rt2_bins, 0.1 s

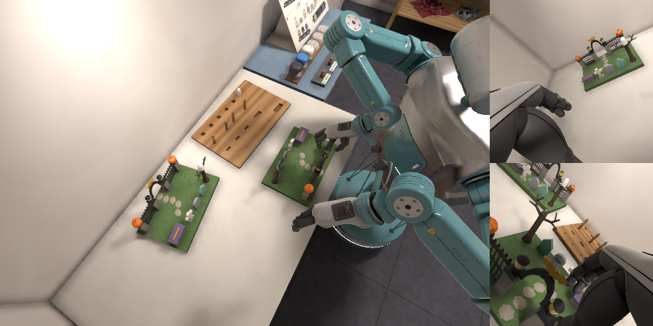R 405 -44 143, 3 1 -100, 93 -37 3, 46, tips 15 16 124, 21 77 125, 4 77 125. L 548 257 323, 0 0 -100, -100 0 0, 96, tips 15 12 123, 21 -106 124, 4 -106 125. Base. Camera 729 392 941, -2 -45 -89, -100 9 -2

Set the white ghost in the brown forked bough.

0 136 117 133 128 128 124 133 128 128 128 128 128 128 128 128 128 128 128 128 128 128 128 0 128 128 128 128 128 128 128 128 128 128 128 128
